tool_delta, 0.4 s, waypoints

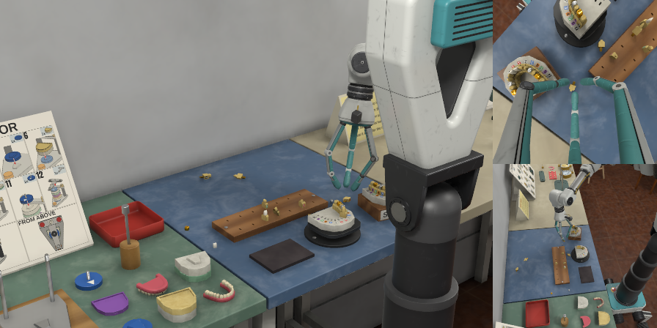R 226 822 1671, -13 96 -23, -77 5 64, 26, tips 0 -20 199, 17 10 200, -17 10 199. Base. Camera 869, 0 42 91, 100 1 0

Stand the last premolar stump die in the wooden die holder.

R503500492517529580501t500500500i500500500m501500500 B500500500
